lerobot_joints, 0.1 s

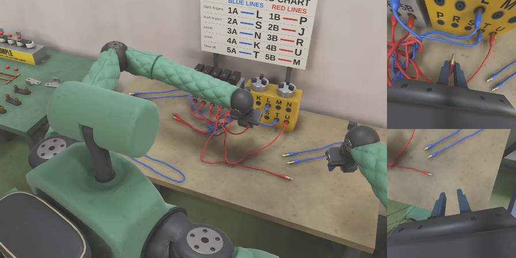R joints 74 72 -67 125 85 -74 12, 679 -329 179, 32 27 -91, 64 -76 0, 27. L joints 94 34 -101 113 59 -81 95, 784 58 97, 49 9 -86, 19 -98 0, 12. Torso joints 635. Base. Camera -256 -527 1076, 58 49 -65, 62 -78 -3
{"right_j1.pos": 74.1, "right_j2.pos": 72.0, "right_j3.pos": -67.0, "right_j4.pos": 124.7, "right_j5.pos": 84.9, "right_j6.pos": -74.4, "right_j7.pos": 11.9, "right_grip.pos": 25, "left_j1.pos": 94.3, "left_j2.pos": 34.3, "left_j3.pos": -100.9, "left_j4.pos": 113.1, "left_j5.pos": 58.9, "left_j6.pos": -81.4, "left_j7.pos": 94.5, "left_grip.pos": 11, "t1.pos": 635.2, "forward.pos": 0.0, "left.pos": 0.0, "turn_left.pos": 0.0}

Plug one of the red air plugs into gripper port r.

{"right_j1.pos": 74.1, "right_j2.pos": 72.0, "right_j3.pos": -67.0, "right_j4.pos": 124.7, "right_j5.pos": 85.0, "right_j6.pos": -74.4, "right_j7.pos": 11.9, "right_grip.pos": 25, "left_j1.pos": 93.3, "left_j2.pos": 33.4, "left_j3.pos": -100.9, "left_j4.pos": 108.5, "left_j5.pos": 58.4, "left_j6.pos": -81.5, "left_j7.pos": 94.1, "left_grip.pos": 0, "t1.pos": 634.5, "forward.pos": -0.1, "left.pos": 0.0, "turn_left.pos": 0.0}
